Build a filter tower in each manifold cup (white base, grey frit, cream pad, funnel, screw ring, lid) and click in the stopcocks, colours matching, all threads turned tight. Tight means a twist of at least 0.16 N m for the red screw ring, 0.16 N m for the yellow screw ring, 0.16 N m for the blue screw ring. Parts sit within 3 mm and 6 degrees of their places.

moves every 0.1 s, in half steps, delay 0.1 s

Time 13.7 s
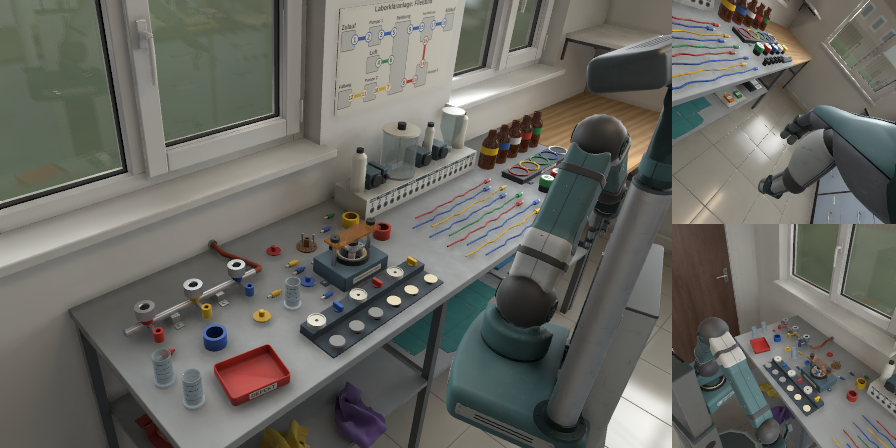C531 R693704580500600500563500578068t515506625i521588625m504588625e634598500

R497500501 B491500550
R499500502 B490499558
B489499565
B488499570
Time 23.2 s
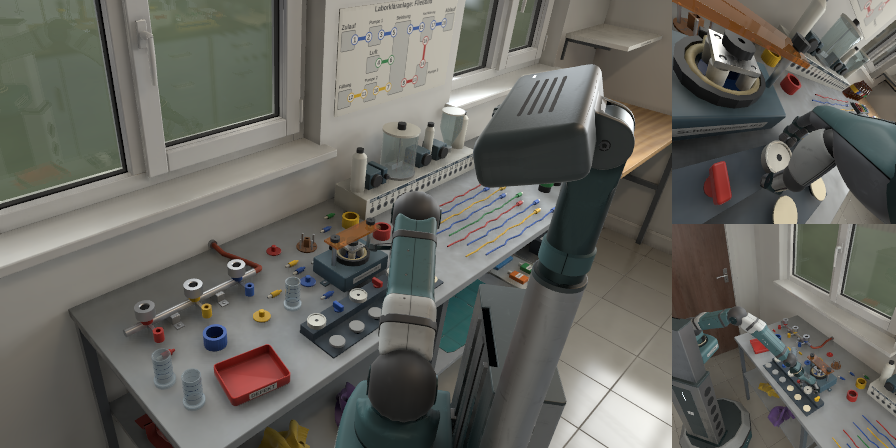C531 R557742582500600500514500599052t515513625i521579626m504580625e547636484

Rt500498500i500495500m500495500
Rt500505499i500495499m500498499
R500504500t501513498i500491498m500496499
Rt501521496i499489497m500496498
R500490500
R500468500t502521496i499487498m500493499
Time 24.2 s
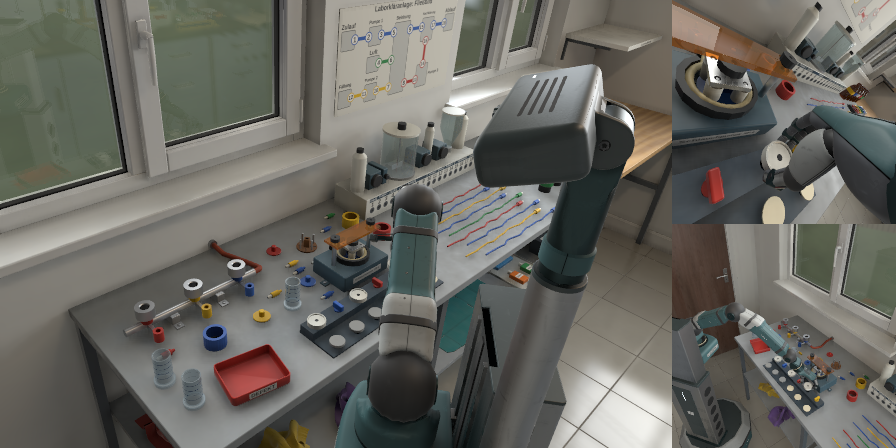C531 R556732582500600500514500599043t516517624i521574626m503574625e546629481

R432448451500488500500
R419452443500486500500
R413454440500486500500
R411454441497486501500
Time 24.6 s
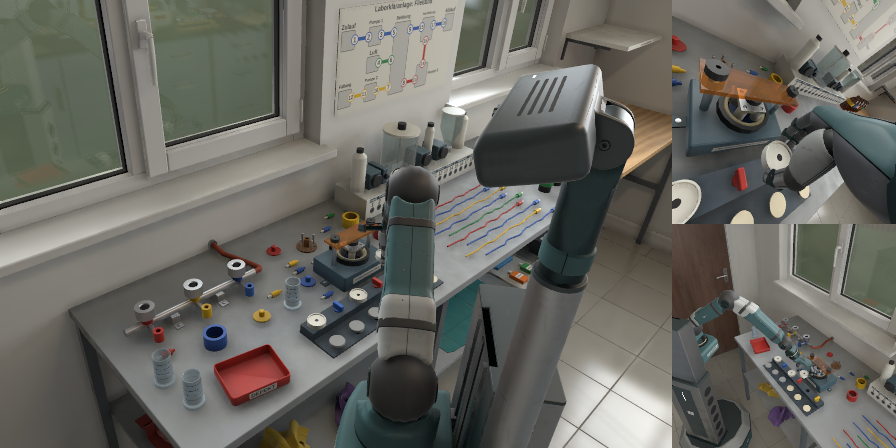C531 R544720573500600501507499600042t515517624i521574626m504574625e541616472

R408456442497484501500
R405458443498482499500
R402468446500482500500
R397484446499482502500
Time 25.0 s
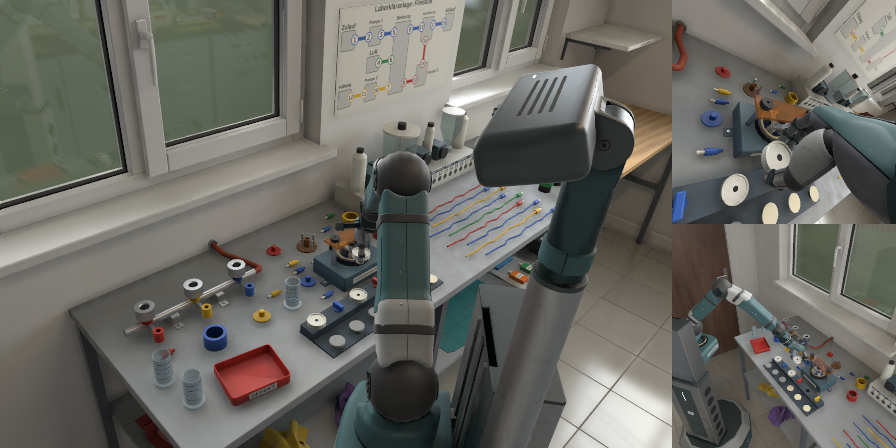C531 R526711560500600500495500600042t515517624i521574626m504574625e534605462

R395498447497480501500
R394502449498478499500
R391504450500478500500
R391504450499478502500
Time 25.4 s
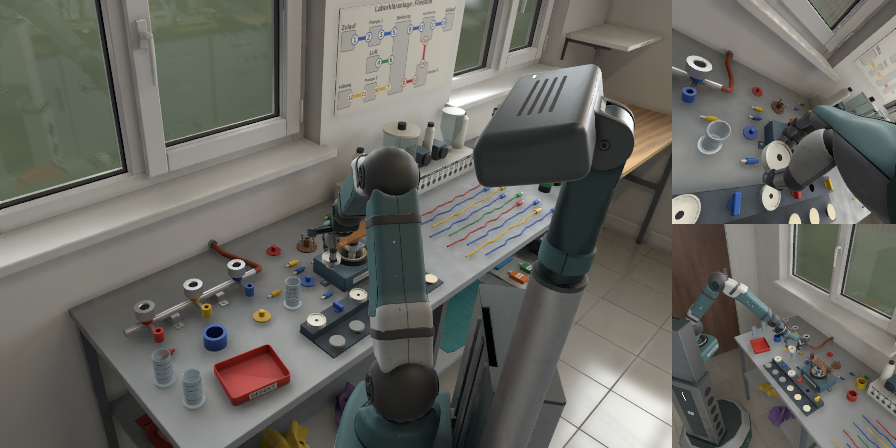C531 R505709549501600500481500598042t515517624i521574626m504574625e527600455

R389504453499478502500
R389504455500478500500
R386504456500476500500
R385504458500476500500
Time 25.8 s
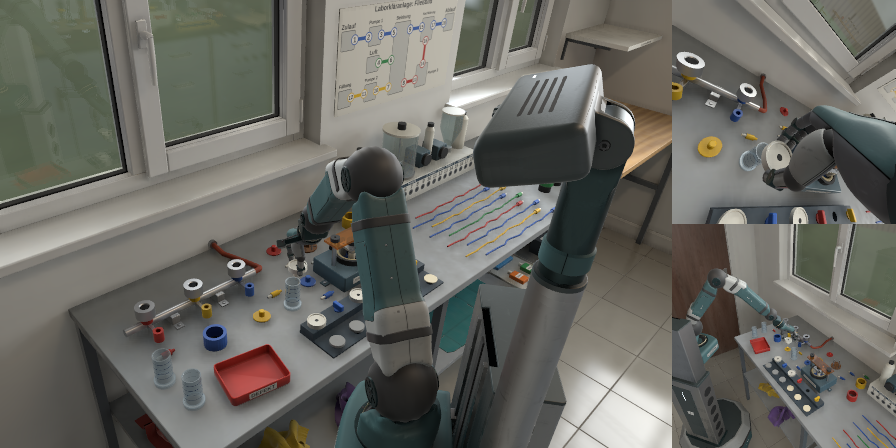C531 R483710540500600500465500594042t515517624i521574626m504574625e520599452

R386504461499478502500
R384504464499478502500
R384504466500478500500
R384504466500478500500
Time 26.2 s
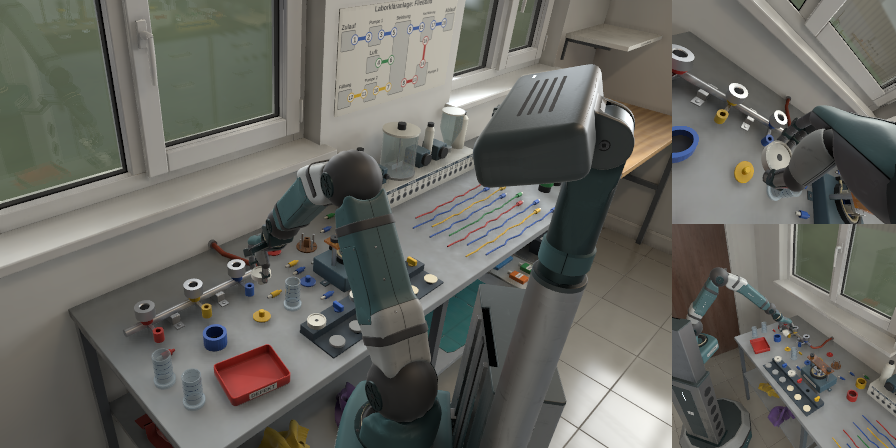C531 R461711532500600500450500587042t515517624i521574626m504574625e511601450

R385504469499480502500
R383504472499482502500
R384504475499482502500
R383504477502482501500
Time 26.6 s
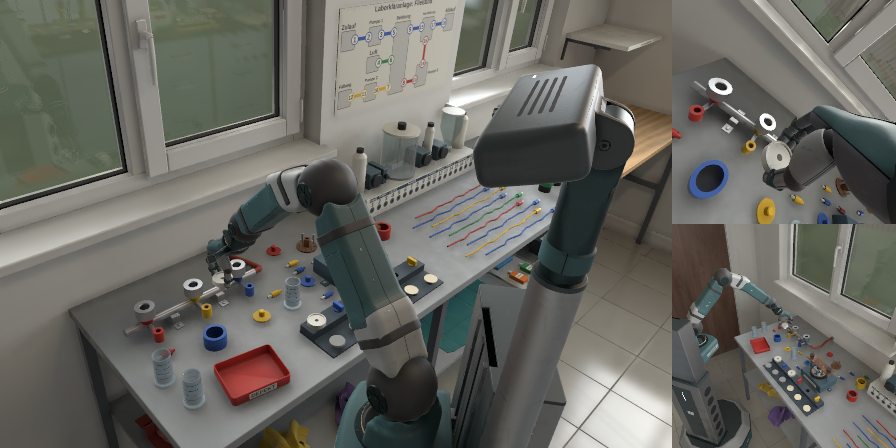C531 R437712526500600500438501578042t515517624i521574626m504574625e501606451

R382504479502482501500
R383504481500484500500
R384504484500486500500
R388504486501486503500
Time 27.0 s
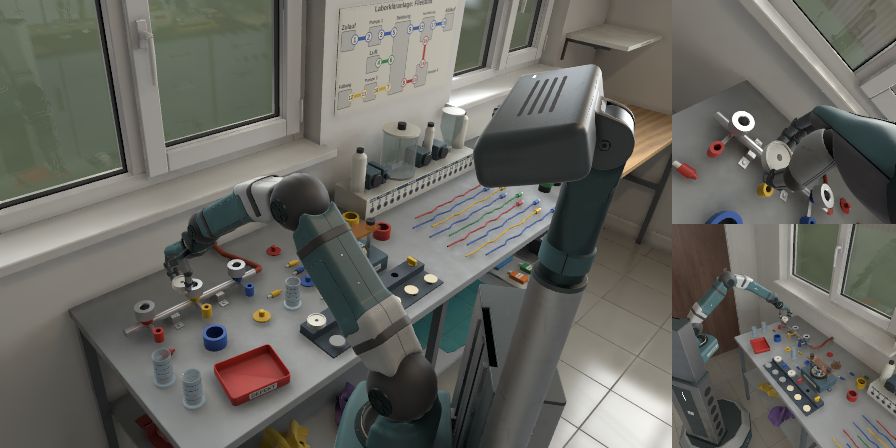C531 R413713522501600500428501570042t515517624i521574626m504574625e490614452

R406512489501490503500
R433526493501492503500
R460530495
R484522497
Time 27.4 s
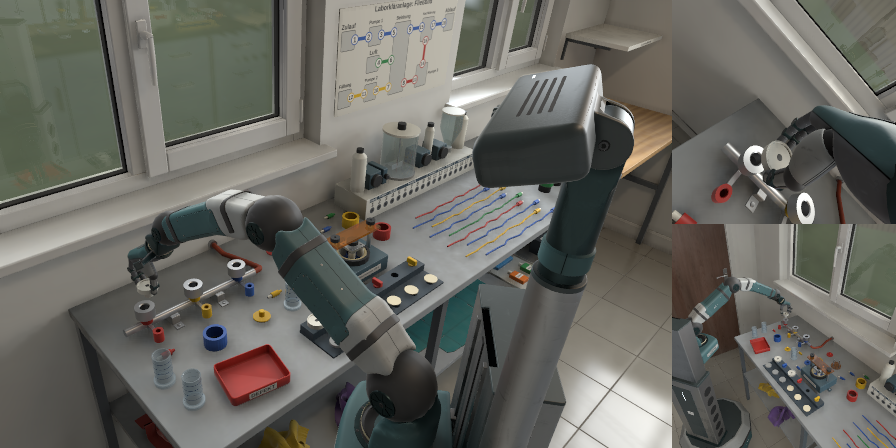C531 R394716519500600500423500564042t515517624i521574626m504574625e480626453

R496510498500500500500
hold
hold
R500500500
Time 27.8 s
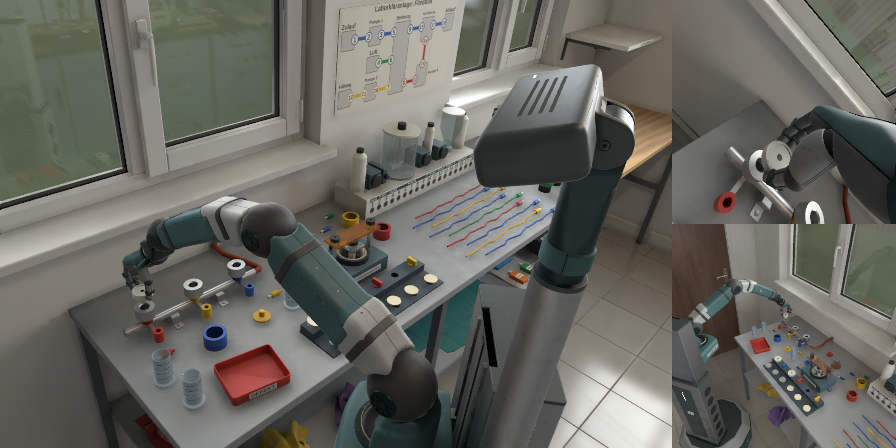C531 R392719519500600500422500563042t515517624i521574626m504574625e478629454

Ri499486497m501492498
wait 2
R500510500
R498522499
R498530499
R498530499
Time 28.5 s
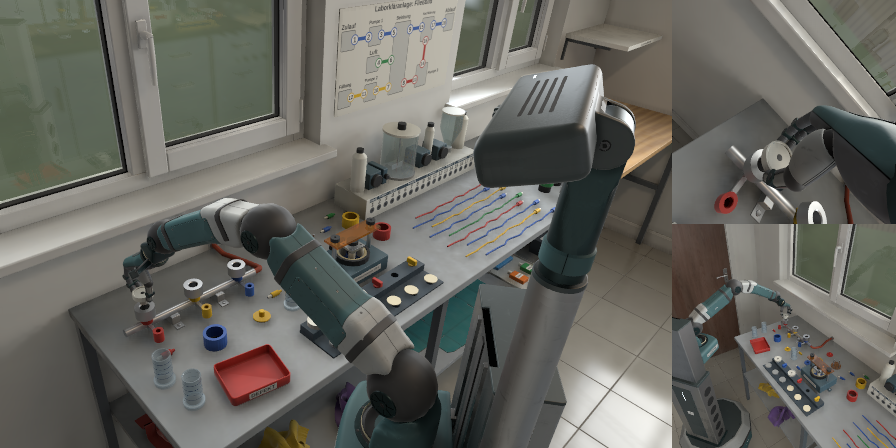C531 R391722519500600500422500563042t515516624i521573626m504574625e477631454

R500530500
R500528500
R500520500
R500510500
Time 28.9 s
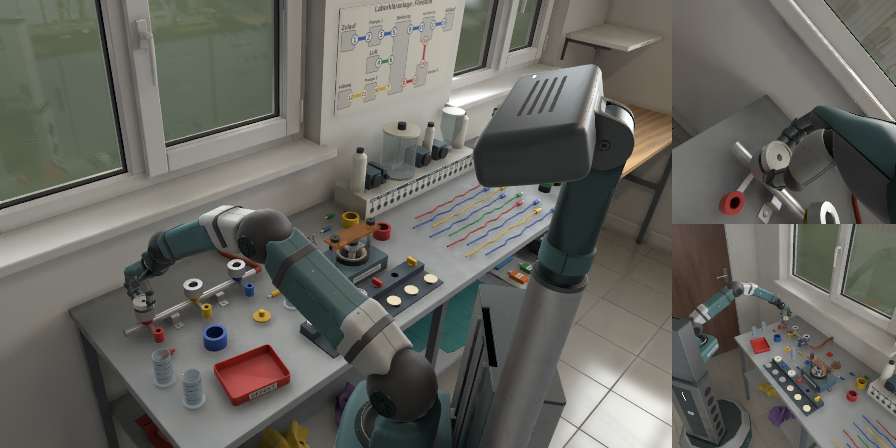C531 R391727519500600500422500563042t515516624i521574625m504574625e477633455

hold
hold
Rt501515498i499490498m501494498
Rt500505500i500496500m500498500
Rt500499500i500501500m500501500
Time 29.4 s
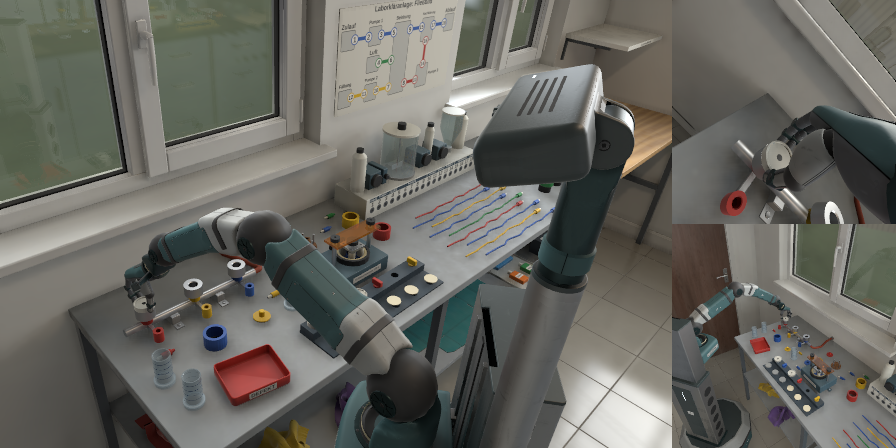C531 R391729519500600500422500563043t515516624i521574625m504574625e476634455

Rt500497500i500503500m500503500
Rt500496500i500505500m500505500
Rt500492500i500511500m500510500
Rt500496500i500508500m500507500
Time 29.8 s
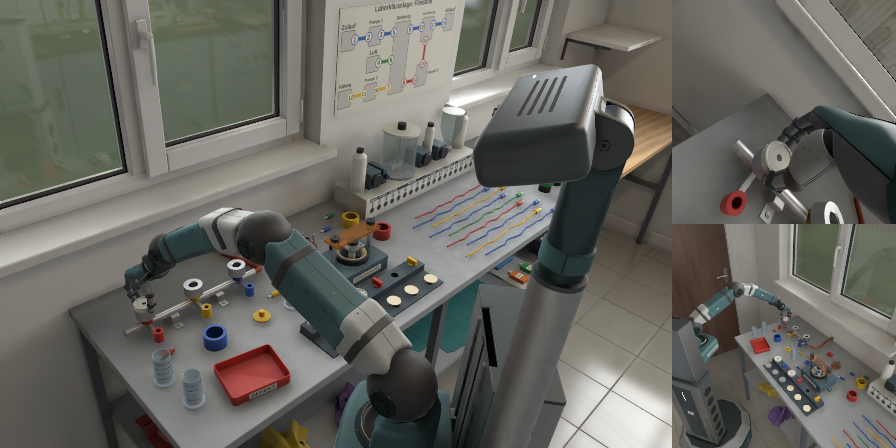C531 R391729519500600500422500563049t515513625i521577626m504577626e476634455

hold
R500492500t500504500i500498500m500498500
R500472500t500510499i500494499m500496499
R505454498t500502500i500500499m500499500
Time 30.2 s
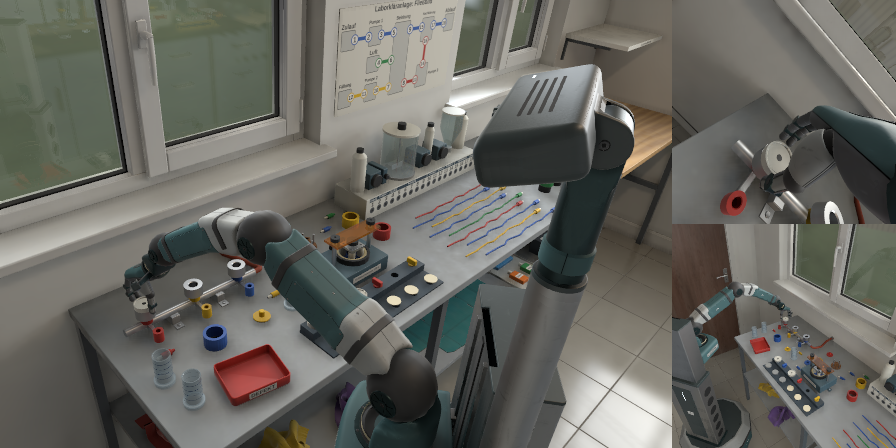C531 R391728519500600500422500563060t515509625i521584626m504584626e476634455

R521442498t500499500i499500500m500499500
R541446497500504500500i500501500m500501500
R568468496500506500500
R591494494500510500500
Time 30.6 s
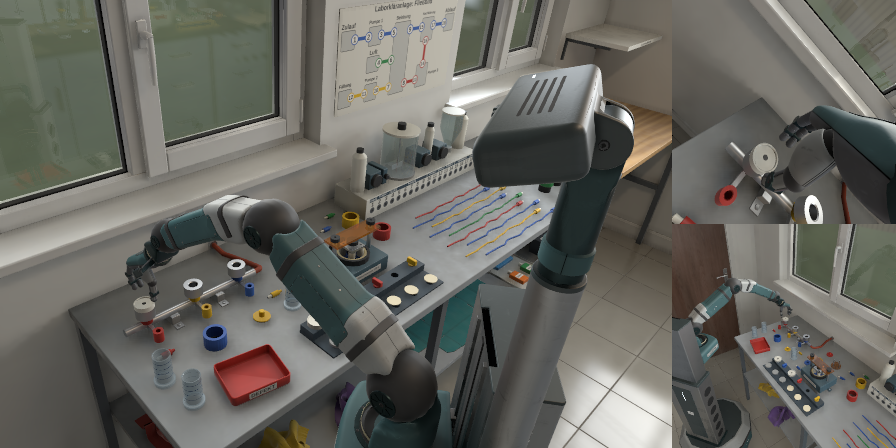C531 R397717519500600500423500564055t515512624i521582625m504582625e483622452

R604510493500512500500
R611516494498512499500
R615518494499512497500
R617518495499514497500
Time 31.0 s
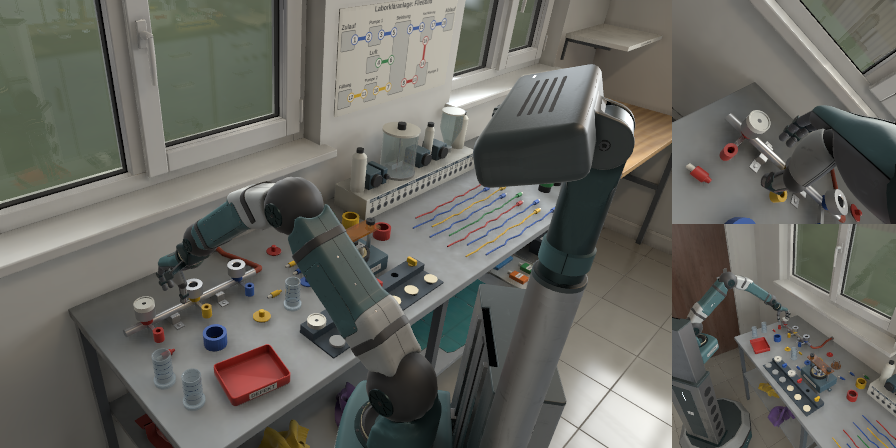C531 R416718517499600500428499570055t515512624i521582625m504582625e490613451

R617518495500514500500
R615518494500516500500
R615518494498516499500
R617518495499518497500
